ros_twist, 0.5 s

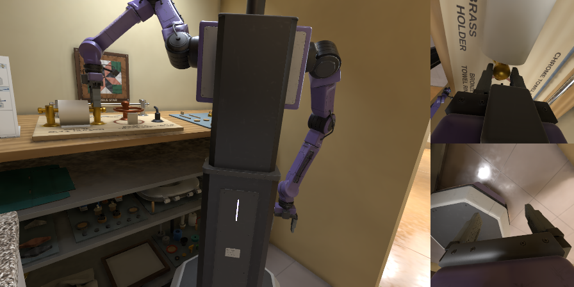R 199 -242 420, 0 0 -100, 0 -100 0, 94. L 121 616 958, 0 0 -100, 73 68 -1, 40. Base. Camera -774 35 1082, 96 7 -27, 10 -99 7

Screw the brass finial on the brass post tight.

right_twist: {linear: {x: 0.000, y: 0.000, z: 0.000}, angular: {x: 0.00, y: 0.00, z: 0.00}}
right_gripper: {position: 0.094}
left_twist: {linear: {x: -0.001, y: 0.000, z: 0.000}, angular: {x: 0.01, y: 0.00, z: 0.29}}
left_gripper: {position: 0.000}
cmd_vel: {linear: {x: 0.000, y: 0.000}, angular: {z: 0.000}}
